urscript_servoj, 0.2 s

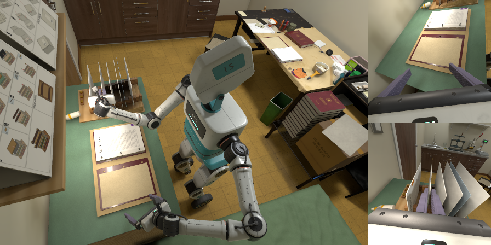R joints 54 -12 10 76 -89 -105 -126, 524 -440 240, -11 -90 -42, -99 12 0, 11. L joints 102 70 -110 101 -56 46 -60, 521 235 124, 32 -62 -72, -94 -31 -15, 128. Torso joints 374. Base. Camera 541 496 1151, -33 -49 -80, -90 42 12
servoj([0.9483, -0.2090, 0.1694, 1.3317, -1.5454, -1.8259, -2.2040]) # right
rq_move(233) # right
servoj([1.7737, 1.2218, -1.9145, 1.7632, -0.9810, 0.7993, -1.0452]) # left
rq_move(1) # left
set_torso([0.374])
set_base([0.000, 0.000, 0.0000])

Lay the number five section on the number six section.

servoj([0.9295, -0.1910, 0.1825, 1.3490, -1.5291, -1.8036, -2.2073]) # right
set_base([0.000, 0.000, -0.0002])
